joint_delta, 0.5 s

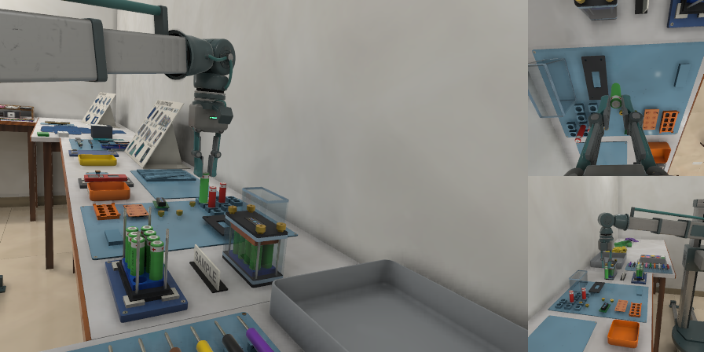R joints 62 97 147 147 0 -97 -61, 406 -660 942, 0 0 -100, 1 100 0, 17. Torso joints 586. Base. Camera -307 -379 1086, 84 -50 -19, -50 -86 9

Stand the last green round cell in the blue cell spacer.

R548534441441499464451494 B500500500
